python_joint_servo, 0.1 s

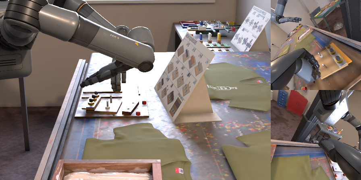R joints 60 117 -84 112 -40 84 55, 321 -350 191, -2 4 -100, -51 86 5, 28, tips 58 103 74, 33 143 96, 6 153 101, -22 145 97. L joints 87 55 -110 88 -33 51 82, 488 58 82, 0 0 -100, 40 91 1, 8, tips 17 -33 123, 25 -59 124, 6 -57 125, -13 -42 57. Torso joints 693. Base. Camera -84 -1615 657, 35 88 -32, 93 -37 0
right.servo_j([1.039, 2.043, -1.458, 1.960, -0.696, 1.462, 0.953])
right.gripper.move(0.028)
right.move_thumb(0.058, 0.103, 0.074)
right.move_index(0.033, 0.143, 0.096)
right.move_middle(0.006, 0.153, 0.101)
right.move_ring(-0.022, 0.145, 0.097)
left.servo_j([1.522, 0.963, -1.922, 1.541, -0.569, 0.885, 1.435])
left.gripper.move(0.008)
left.move_thumb(0.017, -0.033, 0.123)
left.move_index(0.025, -0.059, 0.124)
left.move_middle(0.006, -0.057, 0.125)
left.move_ring(-0.013, -0.042, 0.057)
torso.move(0.693)
base.move(0.000, 0.000, 0.000)

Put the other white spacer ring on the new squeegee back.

right.servo_j([1.040, 2.041, -1.458, 1.960, -0.697, 1.461, 0.953])
right.gripper.move(0.029)
right.move_thumb(0.059, 0.103, 0.074)
right.move_middle(0.006, 0.154, 0.101)
left.servo_j([1.522, 1.008, -1.938, 1.652, -0.593, 0.788, 1.514])
left.gripper.move(0.000)
left.move_thumb(0.018, -0.043, 0.120)
left.move_index(0.024, -0.054, 0.123)
left.move_middle(0.006, -0.052, 0.122)
